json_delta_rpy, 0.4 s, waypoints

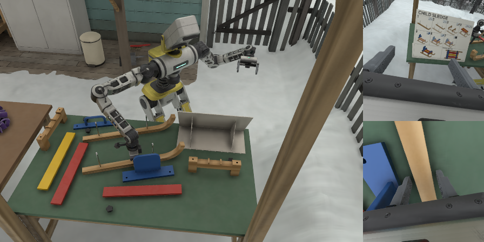R 307 -500 26, -1 0 -100, -90 45 0, 51. L 316 404 265, 59 -78 -19, -80 -60 -3, 110. Base. Camera 1230 -961 1318, -54 47 -69, 64 77 2

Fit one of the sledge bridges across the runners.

{"right": {"position": {"x": 0.0, "y": 4.1, "z": 70.8}, "rotation": {"roll": 0.0, "pitch": 0.0, "yaw": 1.0}}, "base": {"forward": -0.2, "left": -0.1, "turn_left": 0.0}}
